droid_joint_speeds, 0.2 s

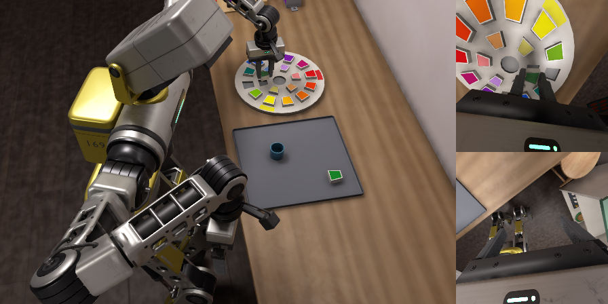R joints -5 113 35 127 -54 97 -132, 279 -291 293, 0 0 -100, 0 -100 0, 110. L joints 41 110 -64 125 -90 63 -50, 252 443 62, 0 0 -100, -94 -35 0, 26. Torso joints 374. Base. Camera 394 -761 1172, -14 61 -78, 98 19 -3

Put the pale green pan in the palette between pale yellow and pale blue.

[0.00, 0.00, 0.00, 0.00, 0.00, 0.00, 0.00, 0.00, 0.00, 0.02, -0.02, 0.00, 0.01, -0.03, -0.03, 0.80, 0.000, 0.000, 0.000, 0.00]
